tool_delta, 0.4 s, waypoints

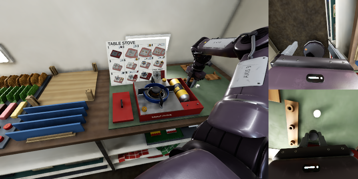R 388 491 577, 0 100 0, 40 0 -92, 32. L -539 375 -102, 0 100 -1, 16 1 99, 110. Base. Head -36 43. Camera 539, 0 68 73, 100 0 0

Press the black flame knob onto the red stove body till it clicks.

R468526439500500500490 L500500500500500500500 B500499500
